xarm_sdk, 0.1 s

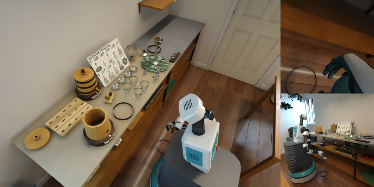R 296 -356 338, -21 21 -95, 91 -32 -27, 34, tips 15 22 125, 24 71 126, 6 71 125, -10 40 66, -21 39 60. Base. Camera 158 562 1857, 34 -59 -74, -85 -52 3
arm.set_servo_cartesian([295.8, -355.8, 337.8, -164.3, -7.3, 68.7])
arm.set_gripper_position(304)
arm.move_thumb(14.6, 21.8, 124.5)
arm.move_index(23.7, 71.2, 125.8)
arm.move_middle(6.1, 71.1, 125.2)
arm.move_ring(-10.0, 40.4, 65.8)
arm.move_little(-21.1, 39.4, 59.7)
base.move(0.0, 0.0, 0.0)

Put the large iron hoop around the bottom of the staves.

arm.set_servo_cartesian([295.0, -355.5, 316.0, -164.3, -7.3, 68.7])
arm.move_thumb(14.8, 21.9, 124.6)
arm.move_index(23.6, 71.3, 125.8)
arm.move_ring(-10.0, 40.6, 65.8)
arm.move_little(-21.6, 39.3, 59.7)
